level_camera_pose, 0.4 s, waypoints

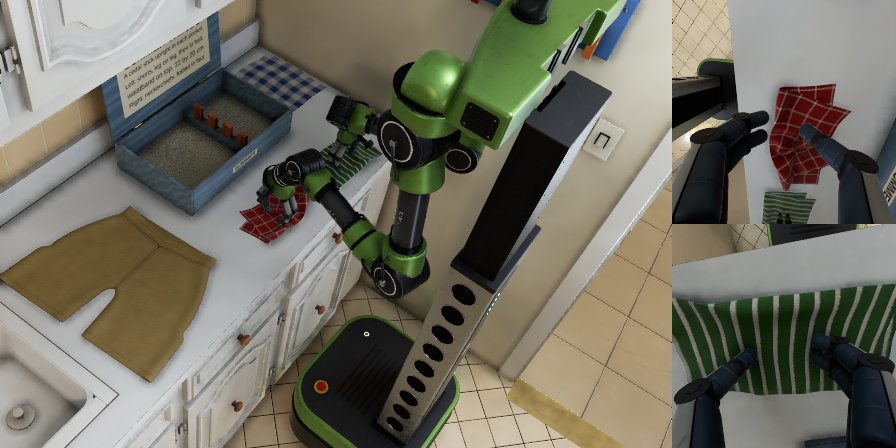R 260 1519 1518, -1 100 -1, -62 -2 -79, 60, tips 0 -39 145, 12 38 146, -12 38 147. L 63 1442 1208, 2 100 -2, -80 3 59, 34, tips 0 26 146, 12 -25 147, -12 -25 147. Base. Camera 1539, 12 77 63, 99 -15 0
R565880629499600499438498421060t500500500i500500500m500500500 L516860552502600498420503559034t500500500i500500500m500500500 B500500500

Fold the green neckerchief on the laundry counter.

R565881629499600499438498421060 Li500499500m500499500
